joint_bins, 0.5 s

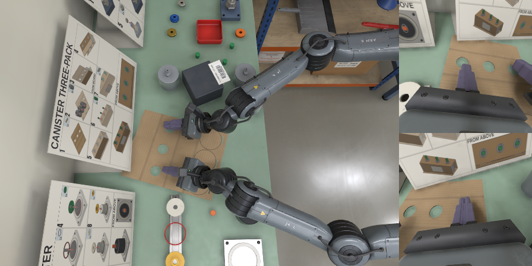R joints 76 10 -88 49 -20 -44 -76, 837 -101 25, 88 -11 -47, -13 -99 0, 0. L joints 68 11 -58 47 -28 -29 -114, 835 60 34, 79 -25 -56, -30 -95 0, 0. Torso joints 327. Base. Camera 755 243 954, -3 -32 -95, -100 1 3

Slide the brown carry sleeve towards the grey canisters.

127 143 129 143 126 121 132 14 133 113 125 110 130 135 124 0 128 128 128 137
